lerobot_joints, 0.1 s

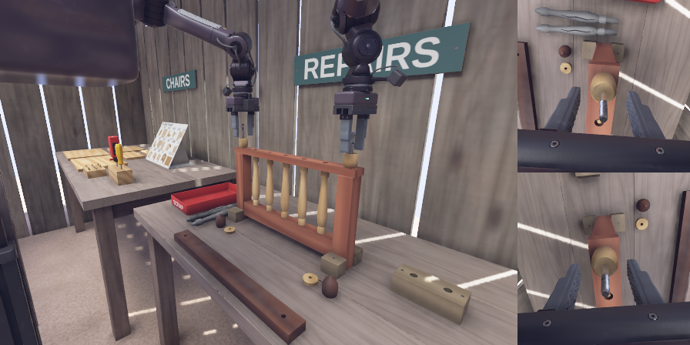R joints 108 41 -123 87 -70 15 48, 540 -270 319, 0 0 -100, -100 7 0, 52. L joints 108 21 -125 79 -65 21 54, 569 148 320, 0 0 -100, 100 -7 0, 52. Torso joints 829. Base. Camera -38 -539 406, 68 69 -25, 71 -71 0
{"right_j1.pos": 108.4, "right_j2.pos": 41.4, "right_j3.pos": -123.3, "right_j4.pos": 87.1, "right_j5.pos": -69.6, "right_j6.pos": 14.6, "right_j7.pos": 48.4, "right_grip.pos": 47, "left_j1.pos": 108.1, "left_j2.pos": 21.1, "left_j3.pos": -125.3, "left_j4.pos": 79.0, "left_j5.pos": -64.5, "left_j6.pos": 21.4, "left_j7.pos": 53.6, "left_grip.pos": 47, "t1.pos": 828.7, "forward.pos": 0.0, "left.pos": 0.0, "turn_left.pos": 0.0}

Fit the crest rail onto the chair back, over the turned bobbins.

{"right_j1.pos": 113.6, "right_j2.pos": 41.7, "right_j3.pos": -122.3, "right_j4.pos": 88.0, "right_j5.pos": -74.3, "right_j6.pos": 17.9, "right_j7.pos": 47.9, "right_grip.pos": 47, "left_j1.pos": 112.6, "left_j2.pos": 21.6, "left_j3.pos": -123.7, "left_j4.pos": 79.8, "left_j5.pos": -68.8, "left_j6.pos": 24.6, "left_j7.pos": 52.6, "left_grip.pos": 47, "t1.pos": 828.0, "forward.pos": -0.2, "left.pos": -0.1, "turn_left.pos": 0.0}
